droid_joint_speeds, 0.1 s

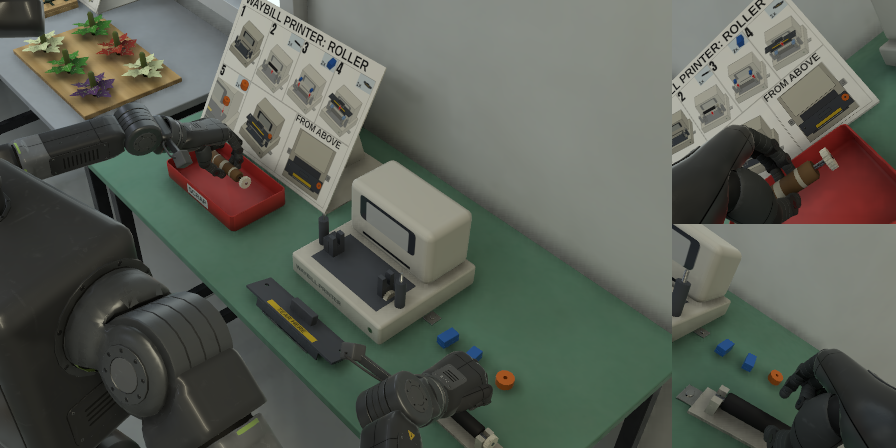R joints -21 54 -6 124 1 -47 65, 388 -354 71, 32 3 -95, 92 -24 31, 20, tips 15 23 124, 15 71 125, 6 43 74, -10 41 66, -22 39 60. L joints 37 41 -43 79 41 -33 14, 611 269 67, 30 -8 -95, -92 25 -31, 16, tips 16 -32 124, 24 -63 125, 6 -63 125, -10 -43 56, -22 -42 51. Torso joints 364. Base. Camera -303 -647 1052, 61 44 -66, 58 -81 -1

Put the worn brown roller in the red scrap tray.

[0.00, 0.00, 0.00, 0.00, 0.00, 0.00, 0.00, 0.79, 0.000, 0.000, 0.000, 0.000, 0.000, 0.000, 0.000, 0.000, 0.000, 0.000, 0.000, 0.000, 0.000, 0.000, 0.000, -0.08, -0.09, -0.02, -0.16, -0.06, 0.18, -0.03, 0.99, 0.000, 0.000, 0.000, 0.000, 0.000, 0.000, 0.000, 0.000, 0.000, 0.000, 0.000, 0.000, 0.000, 0.000, 0.000, 0.000, 0.000, 0.000, 0.00]
